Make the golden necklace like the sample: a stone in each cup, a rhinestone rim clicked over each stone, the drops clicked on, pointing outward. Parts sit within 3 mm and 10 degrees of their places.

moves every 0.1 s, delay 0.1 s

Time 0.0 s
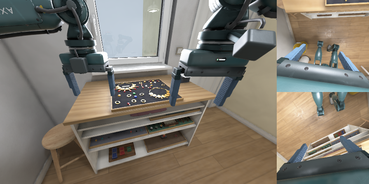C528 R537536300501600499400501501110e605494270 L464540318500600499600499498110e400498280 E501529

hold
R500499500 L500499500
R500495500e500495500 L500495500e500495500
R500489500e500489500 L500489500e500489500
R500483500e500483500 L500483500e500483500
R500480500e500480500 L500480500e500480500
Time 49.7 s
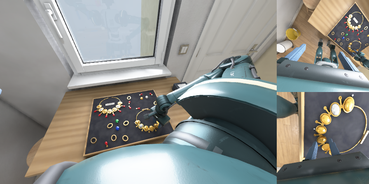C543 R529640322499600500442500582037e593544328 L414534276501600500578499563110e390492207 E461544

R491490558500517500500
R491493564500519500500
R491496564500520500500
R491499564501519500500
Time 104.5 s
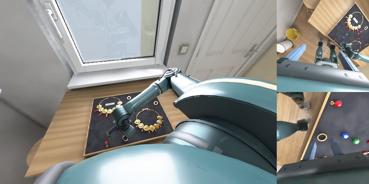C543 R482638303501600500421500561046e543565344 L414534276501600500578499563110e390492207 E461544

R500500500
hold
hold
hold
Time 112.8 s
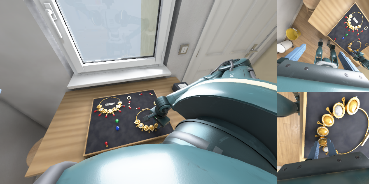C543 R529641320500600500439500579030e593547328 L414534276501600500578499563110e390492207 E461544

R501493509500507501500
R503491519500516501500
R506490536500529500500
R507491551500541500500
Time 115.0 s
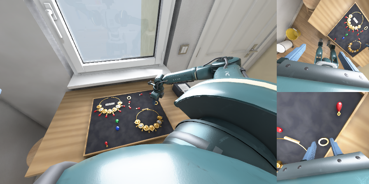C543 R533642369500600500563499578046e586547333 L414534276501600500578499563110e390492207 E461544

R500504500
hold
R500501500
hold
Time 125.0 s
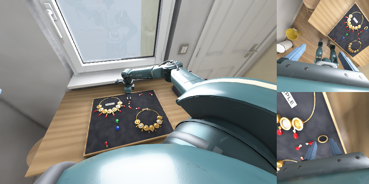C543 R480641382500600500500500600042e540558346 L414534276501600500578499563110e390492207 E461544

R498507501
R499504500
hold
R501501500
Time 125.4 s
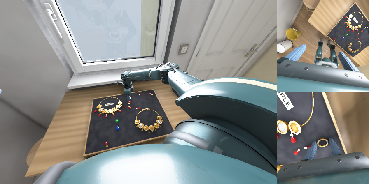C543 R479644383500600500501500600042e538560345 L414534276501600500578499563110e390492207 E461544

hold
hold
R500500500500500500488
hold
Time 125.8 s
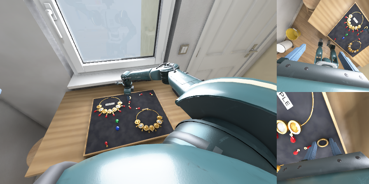C543 R480645383500600500501500600042e538560345 L414534276501600500578499563110e390492207 E461544

hold
hold
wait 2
R500493500
R501486499500499500500e505489503
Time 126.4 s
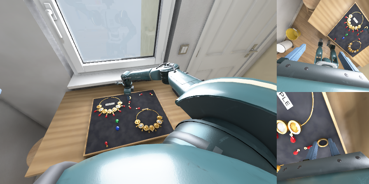C543 R480645383500600500501500600036e538560345 L414534276501600500578499563110e390492207 E461544

R507484494500495500500
R515486487500489500500
R529489477500479500500
R539490468500470500500
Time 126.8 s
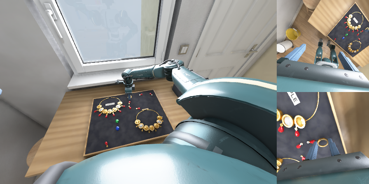C543 R483639380500600500493500600036e544555346 L414535276501600500578499563110e390492207 E461544

R546493461499466500500
R547495460499465499500
R548498460499464499500
R548500460499464499500
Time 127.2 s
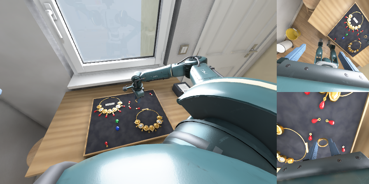C543 R500636365500600501449499586036e566550343 L414535276501600500578499563110e390492207 E461544

R548502459499465499500
R547504460500465500500
R546506461500466500500
R543507464500468499500
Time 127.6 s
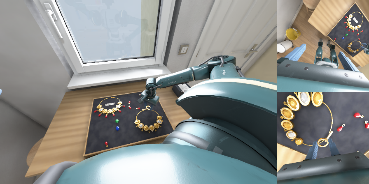C543 R520636348500600501413499549036e586546333 L414535276501600500578499563110e390492207 E461544

R534506471499474499500
R525505479499481499500
R514503489500490500500
R506502496500496500500
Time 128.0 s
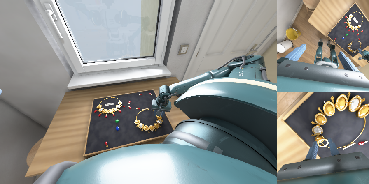C543 R535638336500600500401500513036e597542324 L414535276501600500578499563110e390492207 E461544

hold
hold
hold
hold
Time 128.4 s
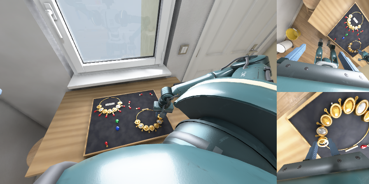C543 R537639335500600500400500510036e598541323 L414535276501600500578499563110e390492207 E461544

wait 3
R500503500
R501506501500499500500
R501507501
R500506501
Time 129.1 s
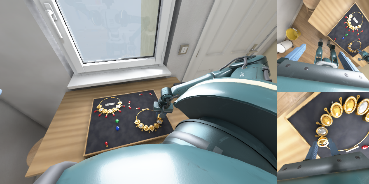C543 R537641335500600500400500509036e598542324 L414535276501600500578499563110e390492207 E461544

R500504500
R500502500
R500501500
hold
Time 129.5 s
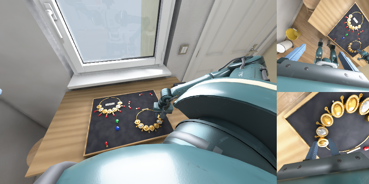C543 R537642335500600500400500509036e597542324 L414535276501600500578499563110e390492207 E461544

hold
hold
R500500500500500500510
R500500500500500500506
hold
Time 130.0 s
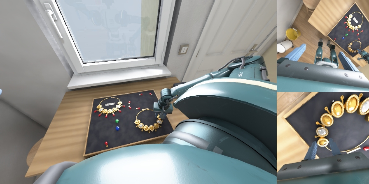C543 R537642335500600500400500509045e597542324 L414535276501600500578499563110e390492207 E461544

hold
R500498500
R500496500
R500496500
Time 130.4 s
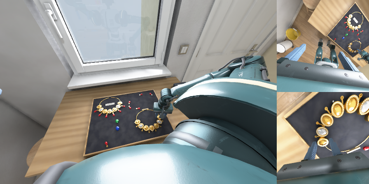C543 R537642335500600500400500509042e597542324 L414535276501600500578499563110e390492207 E461544

hold
hold
hold
R500500500500500500485
hold
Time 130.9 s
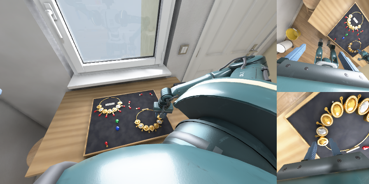C543 R537641335500600500400500509042e597542324 L414535276501600500578499563110e390492207 E461544

hold
hold
R500501500
R500502500
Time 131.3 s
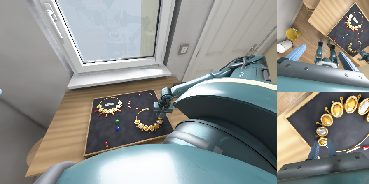C543 R537641335500600500400500509027e597542324 L414535276501600500578499563110e390492207 E461544

R500505500
R500509500
R500511500
R500514500
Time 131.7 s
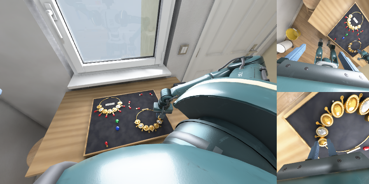C543 R537642336500600500400500509027e597543325 L414535276501600500578499563110e390492207 E461544

R500515500
hold
R501511500
R501501500
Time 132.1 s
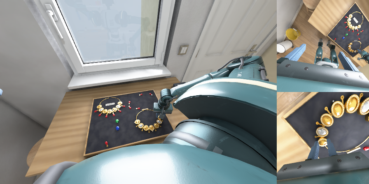C543 R537642336500600501400500509027e597543325 L414535277501600500578499563110e390493207 E461544

R500497500
R500496500
hold
hold
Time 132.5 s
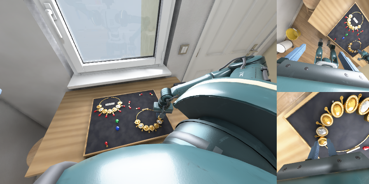C543 R537641335500600500400500509027e597542324 L414534276501600500578499563110e390492207 E461544

hold
R500497500500500500496
R499494501
R492493506
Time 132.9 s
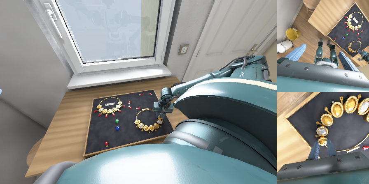C543 R537640335500600500400500509023e598542324 L414535276501600500578499563110e390492207 E461544

R482492513
R466491523500499500500
R453491532e464511530
R445493537e454509534
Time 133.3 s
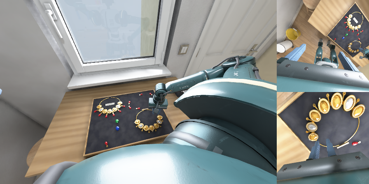C543 R527637342500600500400500508023e593544328 L414535276501600500578499563110e390492207 E461544

R444495539500499500500e451508531
R444499538e447510527
R444502538e444509523
R445505537501499500500
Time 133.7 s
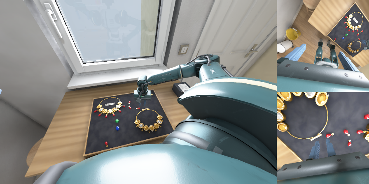C543 R504635358500600500400500507023e573548341 L414534276501600500578500563110e390492207 E461544

R449507535
R460507527500499501500
R472505520
R486504511
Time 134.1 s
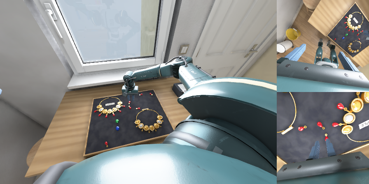C543 R484638371500600499400500506023e550552346 L414535276501600500578499563110e390492207 E461544

R495502505501500500500
hold
hold
hold
hold
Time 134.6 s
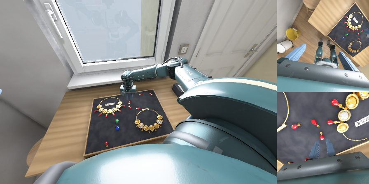C543 R481639373500600500400500506023e546553347 L414535276501600500578499563110e390492207 E461544

hold
R500507496500502500500
R500513492500503500500
R501514492500503500500
R500511496
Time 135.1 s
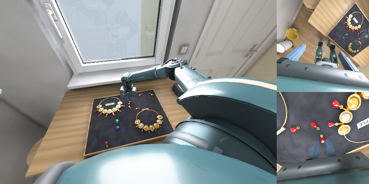C543 R482642371500600500400500508023e546555346 L414535276501600500578499563110e390492207 E461544

R500508498
R500505499
hold
hold
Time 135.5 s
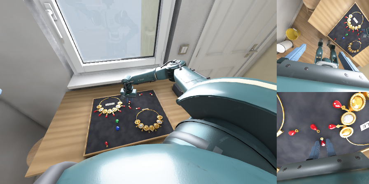C543 R482645370500600500400500509023e545556346 L414535276501600500578499563110e390492207 E461544

hold
R500500500500500500477
hold
hold
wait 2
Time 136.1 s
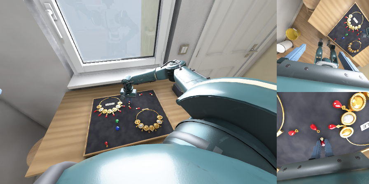C543 R482645370500600500400500509013e545556346 L414535276501600500578499563110e390492207 E461544

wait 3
R500493500
R501486499500501500500
R507484495500506500500
R517487489500513500500
